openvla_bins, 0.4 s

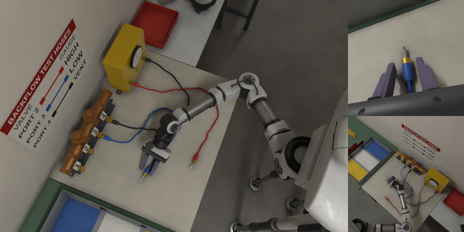R -112 223 1259, -43 86 27, -86 -48 17, 36. Camera 1279, 3 -36 -93

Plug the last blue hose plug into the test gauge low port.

127 131 134 128 128 128 84
